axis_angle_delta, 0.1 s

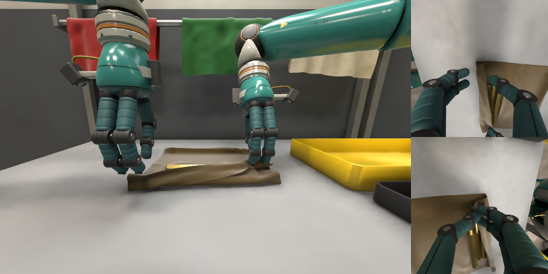R 450 -97 40, -37 0 -93, -93 0 37, 0, tips 0 -6 146, 12 3 147, -12 2 147. L 404 102 57, 1 -1 -100, 100 -1 1, 36, tips 0 27 146, 12 -26 147, -12 -26 146. Base. Head 0 13. Camera 193 0 134, 98 0 -22, 0 -100 0

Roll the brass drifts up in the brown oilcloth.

right position: 0.0 0.0 0.0; gripper: 0.0; thumb: 0.0 2.2 -1.3; index: 0.0 -1.8 -1.0; middle: 0.0 -1.8 -1.0
left position: 0.1 -0.1 -1.4; gripper: 3.6; thumb: 0.0 0.0 0.0; index: 0.0 0.0 0.0; middle: 0.0 0.0 0.0
base: 0.0 0.0 0.0
head: 0.0 0.1
